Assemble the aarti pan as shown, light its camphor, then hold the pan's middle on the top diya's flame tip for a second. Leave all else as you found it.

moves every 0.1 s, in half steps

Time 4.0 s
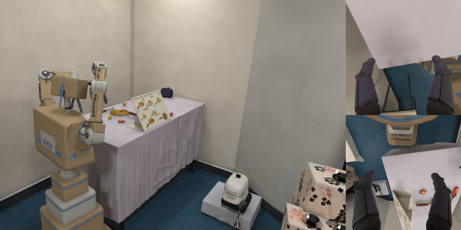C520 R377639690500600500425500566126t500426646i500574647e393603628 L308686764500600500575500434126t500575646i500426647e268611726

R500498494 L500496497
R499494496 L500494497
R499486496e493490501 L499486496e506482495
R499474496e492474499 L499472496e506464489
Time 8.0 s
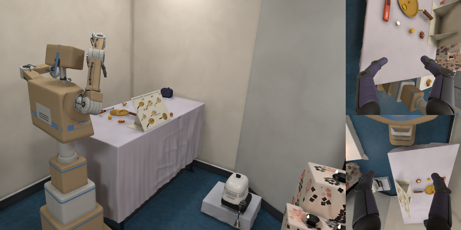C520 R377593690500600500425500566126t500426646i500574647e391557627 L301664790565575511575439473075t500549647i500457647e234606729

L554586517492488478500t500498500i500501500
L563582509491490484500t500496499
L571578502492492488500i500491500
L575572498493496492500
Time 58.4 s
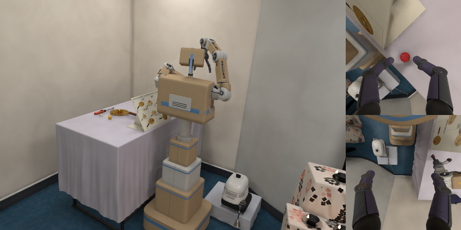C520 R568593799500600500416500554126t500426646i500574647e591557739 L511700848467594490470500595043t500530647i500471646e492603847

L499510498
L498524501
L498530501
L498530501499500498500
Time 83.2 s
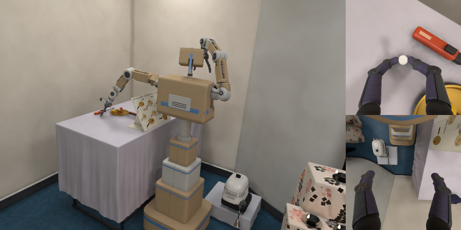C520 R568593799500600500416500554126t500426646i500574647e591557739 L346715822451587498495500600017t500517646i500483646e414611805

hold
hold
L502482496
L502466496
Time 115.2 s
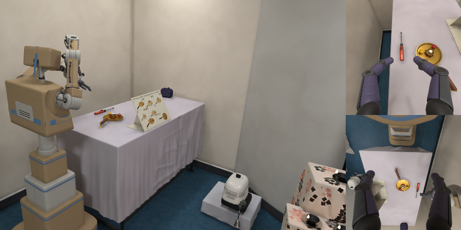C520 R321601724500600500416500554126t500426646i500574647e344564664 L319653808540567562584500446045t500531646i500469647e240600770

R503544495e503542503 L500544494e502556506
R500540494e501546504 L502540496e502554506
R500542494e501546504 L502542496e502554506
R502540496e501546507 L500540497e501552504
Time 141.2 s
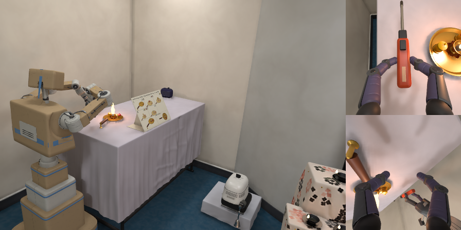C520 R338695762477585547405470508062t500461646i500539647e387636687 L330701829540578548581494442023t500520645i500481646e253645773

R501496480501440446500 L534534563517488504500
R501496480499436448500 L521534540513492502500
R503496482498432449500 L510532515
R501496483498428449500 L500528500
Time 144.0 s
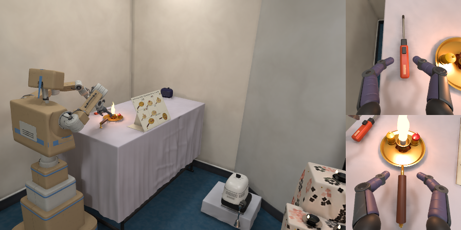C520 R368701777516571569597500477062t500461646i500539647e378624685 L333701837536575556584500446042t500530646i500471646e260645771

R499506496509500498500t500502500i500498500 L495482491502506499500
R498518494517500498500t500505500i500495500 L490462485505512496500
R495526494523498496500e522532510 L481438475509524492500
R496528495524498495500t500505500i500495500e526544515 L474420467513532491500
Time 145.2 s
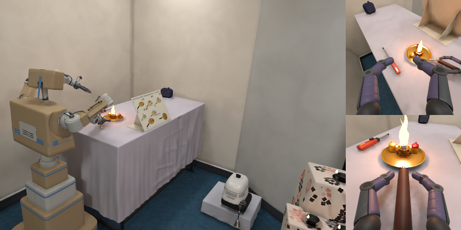C520 R367711776521536591598500478039t500472646i500527647e387642690 L321659816578551536542501409042t500530646i500471646e218637770

L497478484
hold
hold
hold
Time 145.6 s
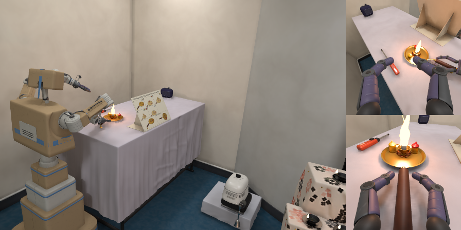C520 R367711776521535591598500478039t500472646i500527647e387642690 L321657814580550533538500408042t500530646i500471646e216637770

hold
hold
hold
R499496496
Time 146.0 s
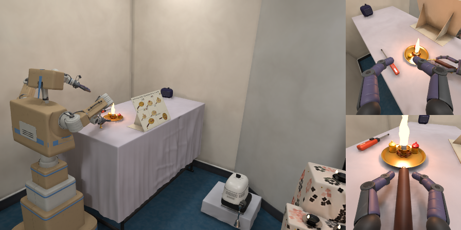C520 R367711776521535591598500478039t500472646i500527647e386642690 L321657814580550533538500408042t500530646i500471646e216637770

hold
hold
hold
R502498499t500503499i500496499
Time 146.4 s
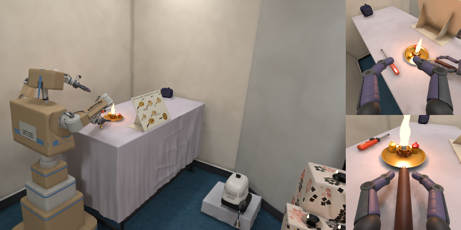C520 R367711776521535591598500478039t500472646i500527647e386642690 L321657814580550533538500408042t500530646i500471646e216637770

R502498499501500502500t500508498i500489498e510510496
Rt500505500i500496500
Rt500504501i500497501
Rt500503501i500497501
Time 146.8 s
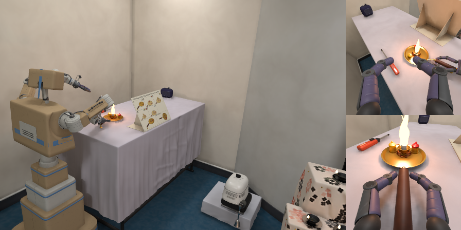C520 R367711776520535591598501478026t500479646i500521646e388643689 L321657814580550533538500408042t500530646i500471646e216637770

Rt500505500 L499496496
Rt500506500i500495500
Rt500505500i500499500
Rt500508496i500487495
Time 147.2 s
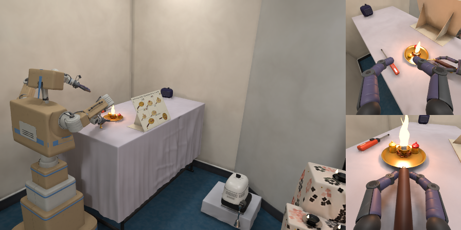C520 R367711776520535591598501478020t500483647i500519647e388643689 L320657814580550533538500408042t500530646i500471646e216637770

Rt500517492i500473488
Rt500525487i500463479
Rt500525487i500464479
Rt500526486i500463478
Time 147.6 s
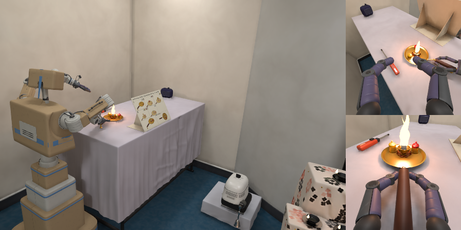C520 R367711777520535591598501478016t500484645i500517646e388643689 L321657814580550533538500408042t500530646i500471646e216637770

Rt500526486i500462478
Ri500462477
hold
hold
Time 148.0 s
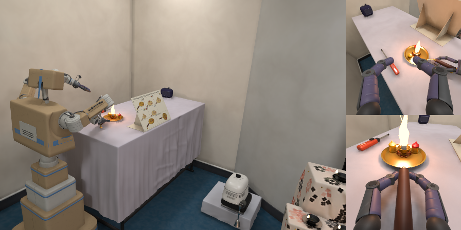C520 R367712777520535591598501478016t500484645i500517646e388643689 L321657814580550533538500408042t500530646i500471646e216637770

hold
hold
R500494497
hold
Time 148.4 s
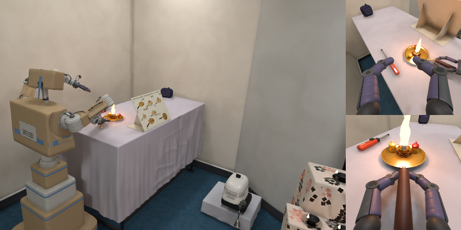C520 R367711777520535591598501478016t500484645i500517646e388643689 L321657814580550533538500408042t500530646i500471646e216637770

hold
hold
R502490496
R502484496
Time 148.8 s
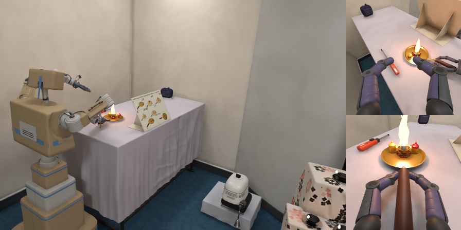C520 R367711777520535591598501478016t500484645i500517646e388643689 L321657814580550533538500408042t500530646i500471646e216637770

R499480496
R499474496t500527486i500461477
R499462496
R500448497504500499500
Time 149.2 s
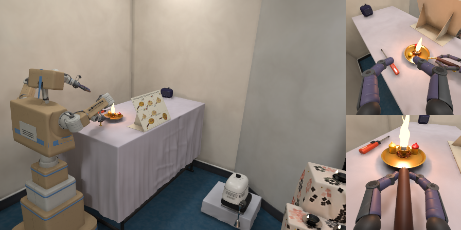C520 R367705776520537591598501478016t500484645i500517646e389640688 L321657814580550533538500408042t500530646i500471646e216637770

R500440497
R499442496
R499448496
R500452497
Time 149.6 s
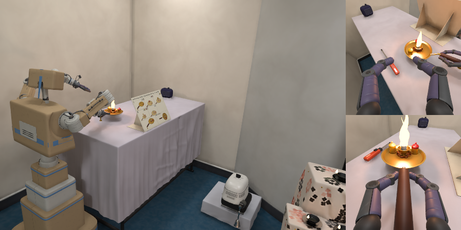C520 R367696776520536591598500478016t500484645i500517646e389634685 L321657814580550533538500408042t500530646i500471646e216637770

R500464497
R499476496506500498500
hold
R499490498
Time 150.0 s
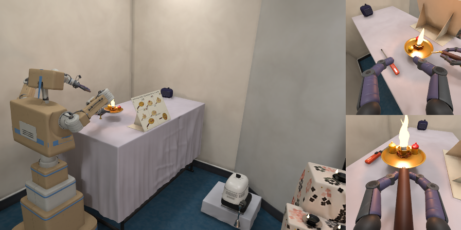C520 R367691776520536591598500478016t500484645i500517646e389632683 L321657814580550533538500408042t500530646i500471646e216637770

hold
R499494496506500500500
hold
hold
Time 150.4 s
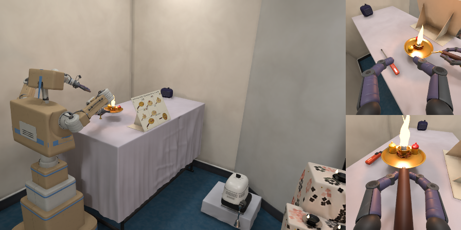C520 R367691776520535591598501478016t500484645i500517646e389632683 L321657814580550533538500408042t500530646i500471646e216637770

hold
hold
hold
R499496498
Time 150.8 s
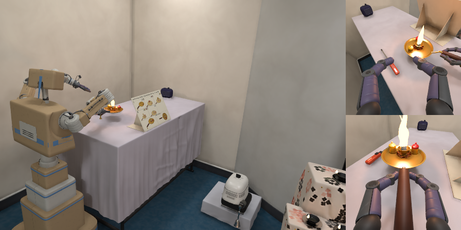C520 R367691776520535591598501478016t500484645i500517646e389632683 L321657814580550533538500408042t500530646i500471646e216637770

hold
R499496496
hold
hold
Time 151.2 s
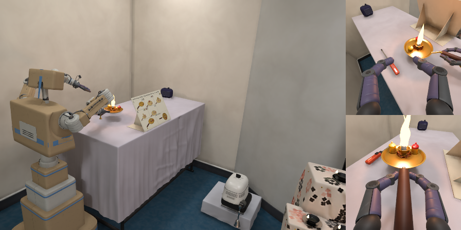C520 R367691777520535591598501478016t500484645i500517646e389632684 L321657814580550533538500408042t500530646i500471646e216637770

R502488496
R505480493
R508468491
R511456488
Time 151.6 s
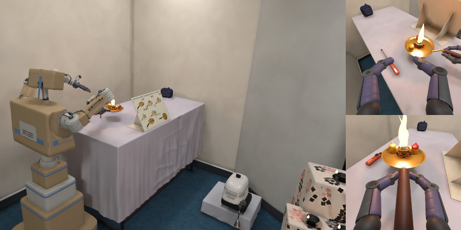C520 R368687776520535591598501478016t500484645i500517646e390630682 L321657814580550533538500408042t500530646i500471646e216637770

R517442486504498499500
R521432484
R521426484
R522422483506500498500
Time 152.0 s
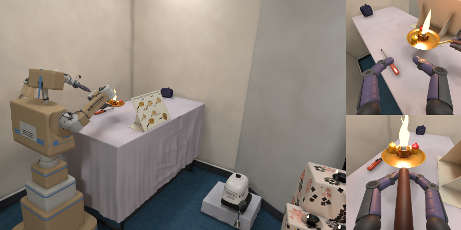C520 R372676774519535592598500479016t500484645i500517646e393623674 L321657814580550533538500408042t500530646i500471646e216637770

R522422483
R522422483506498500500e513470457
R522422483506498500500e513472457
R524422482
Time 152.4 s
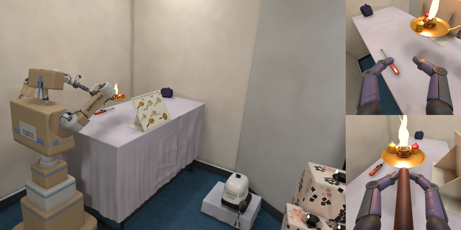C520 R377659770518534592598500480016t500484645i500517646e396616665 L321657814580550533538500408042t500530646i500471646e216637770

R524424482
R522422483
R522420483504498499500
R522422483506498498500
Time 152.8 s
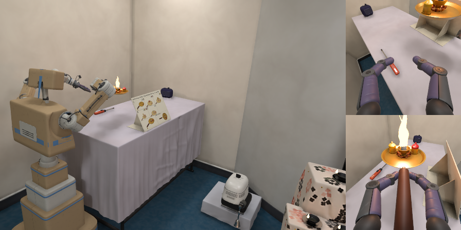C520 R382643767518534592598500481016t500484645i500517646e397612656 L321657814580550533538500408042t500530646i500471646e216637770

R524424482
R521428482
R519436486506500500500
R514446488
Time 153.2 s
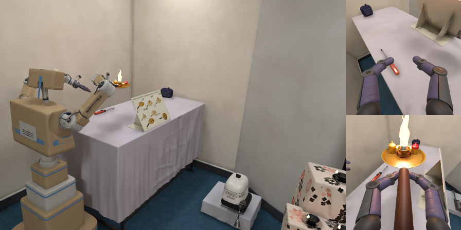C520 R386630765517533593598500481016t500484645i500517646e398609650 L321657814580550533538500408042t500530646i500471646e216637770

R511460491
R506474492
R503486495504498499500
hold
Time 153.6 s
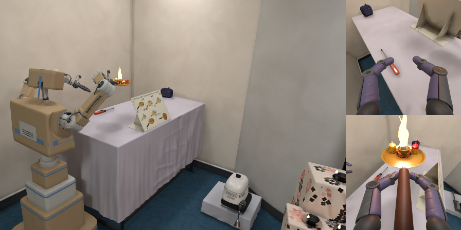C520 R387626764517533593598500482016t500484645i500517646e398608648 L321657814580550533538500408042t500530646i500471646e216637770

R500496497504500499500
hold
hold
B499497500
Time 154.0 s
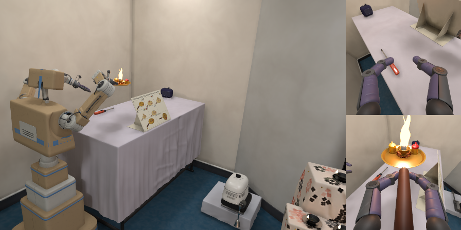C520 R387626764517533593598500482016t500484645i500517646e398608648 L321657814580550533538500408042t500530646i500471646e216637770

R499494496 B499492500
B498486501
B496481501
B495475501
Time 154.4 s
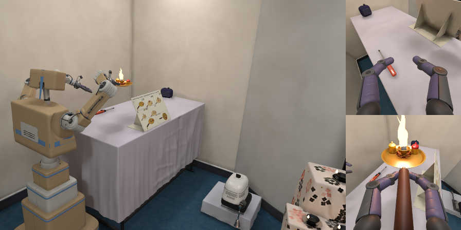C520 R392626760517533593598500482016t500484645i500517646e402608644 L325657810580550533538500408042t500530646i500471646e220637766

B494469501
B493464502
B492458502
B492454502
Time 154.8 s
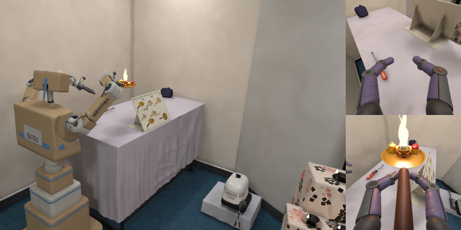C520 R403626749516533593598500483016t500484645i500517646e413608635 L336657799580550534539500408042t500530646i500471646e230637755

B491449502
B490445503
B488440503
B488438503
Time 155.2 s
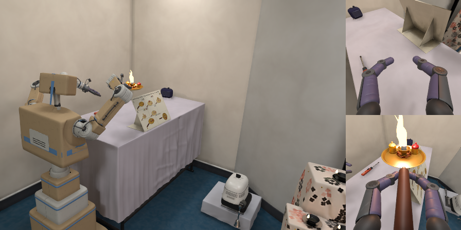C520 R420626733516533593599500483016t500484645i500517646e430608620 L352657783579550534539500408042t500530646i500471646e246637739

B488434503
B487432503
B487429503
B486427503
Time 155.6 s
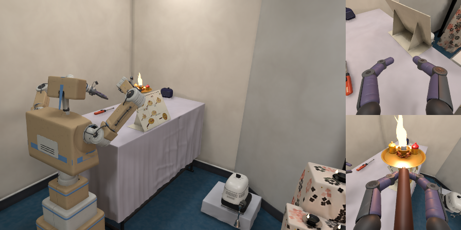C520 R441626714515533593599500484016t500484645i500517646e451608601 L373657763579550535540500409042t500530646i500471646e267637719

B486426503
B486426503
B487426503
B486425504
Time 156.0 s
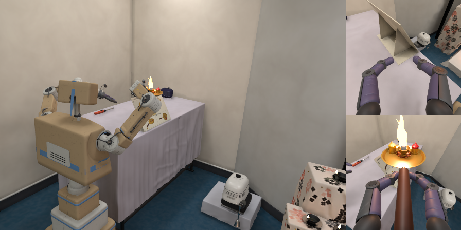C520 R460626696514533593599500485016t500484645i500517646e475608581 L392657745579550536541500409042t500530646i500471646e289637697

B486425504
B486426503
B487430503
B487430503
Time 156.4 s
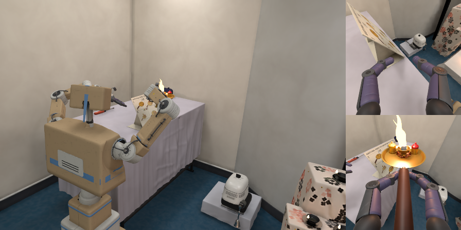C520 R486626674513532594599500486016t500484645i500517646e498608561 L417657721578550537542500409042t500530646i500471646e312637675

B488435503
B488436503
B489440503
B489443503
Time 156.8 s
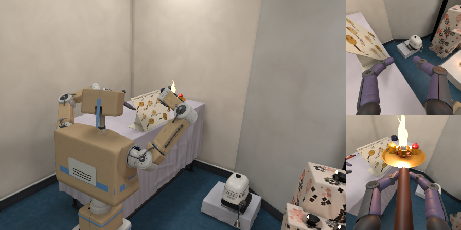C520 R506626657512533594599500487016t500484645i500517646e519608544 L436657704578550537543500410042t500530646i500471646e332637656

B490448502
B491452502
B492456502
B493461502
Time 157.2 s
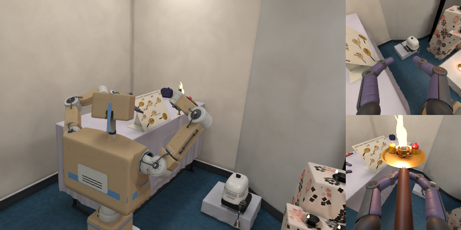C520 R521626644511532594599500488016t500484645i500517646e536608531 L451657691578550538544500410042t500530646i500471646e347637642

B494467501
B494471501
B496478501
B497483501
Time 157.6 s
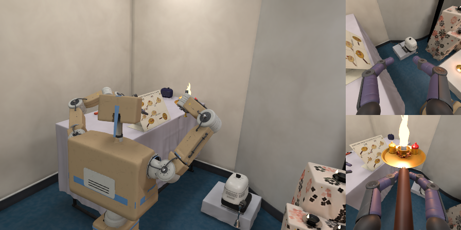C520 R529626637511532594599500488016t500484645i500517646e545608523 L459657683578550538544500410042t500530646i500471646e356637634

B498489501
hold
B501499499
B503501498
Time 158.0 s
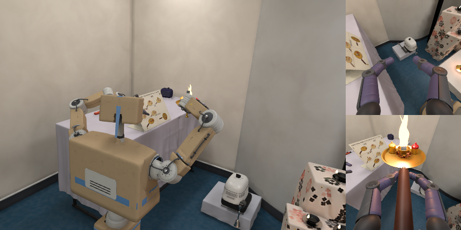C520 R530626636511533594599500488016t500484645i500517646e548608522 L461657683578550538544500410042t500530646i500471646e359637632

B505502497
B508503496
B511503494
B514504492
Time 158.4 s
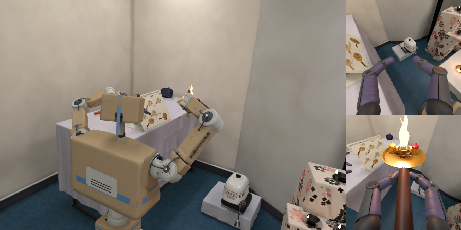C520 R532626639512533594599500487016t500484645i500517646e548608524 L463657686578550537543500410042t500530646i500471646e361637636

B517504491
B519505489
B522506488
B524507486
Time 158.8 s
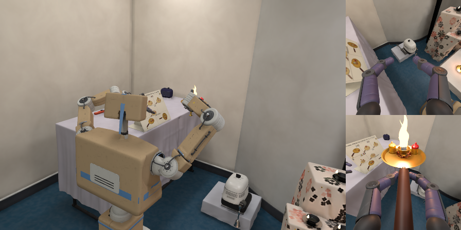C520 R539626644516533593599500483016t500484645i500517646e550608528 L471657694579550534539500408042t500530646i500471646e366637646

B526507485
B529507484
B531508483
B533508482
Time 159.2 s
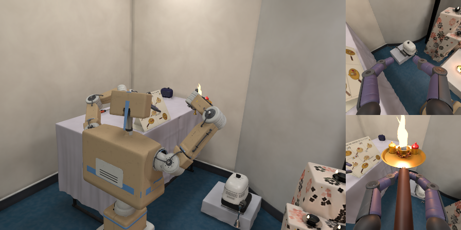C520 R548626652520533592598500479016t500484645i500517646e553608535 L483657704581550530535500406042t500530646i500471646e375637661

B535509480
B536509479
B539510478
B540510478
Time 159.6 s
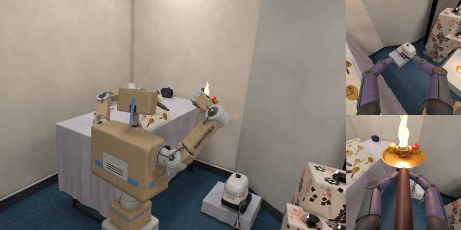C520 R558626659525533591596500473016t500484645i500517646e558608543 L496657715583550526530500405042t500530646i500471646e388637680

B542511477
B543511476
B546511474
B545511475
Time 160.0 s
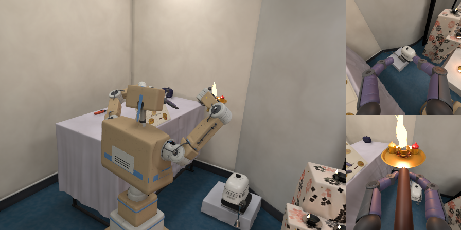C520 R572626669532533589594500466016t500484645i500517646e564608553 L514657729584550520523500403042t500530646i500471646e404637702

B546512475
B547512474
B549512472
B548512473
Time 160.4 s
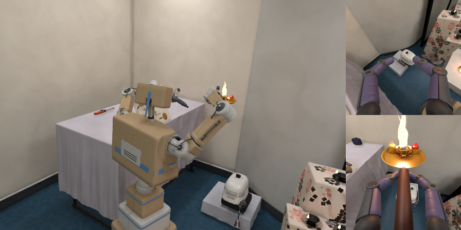C520 R591626679539533586591500458016t500484645i500517646e571608563 L538657744586550512514500401042t500530646i500471646e424637724

B549512473
B551512471
B549512472
B550513472
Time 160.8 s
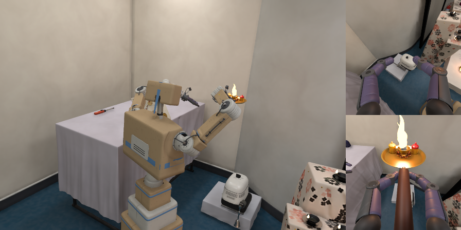C520 R609626686546533582587500451016t500484645i500517646e580608572 L562657756586550505506500400042t500530646i500471646e446637745

B550513472
B550512472
B549512473
B549512473
